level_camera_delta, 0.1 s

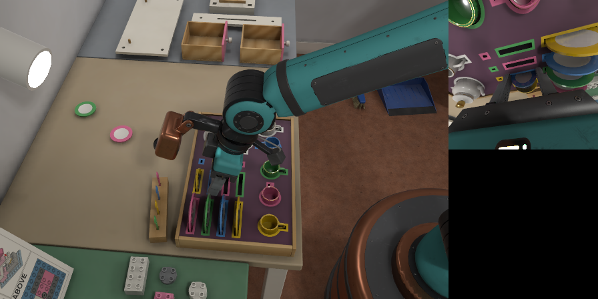R -20 684 498, -27 96 3, -9 0 -100, 51. Camera 731, 0 77 64, 100 0 0

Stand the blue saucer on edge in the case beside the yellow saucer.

R498502500498500484494
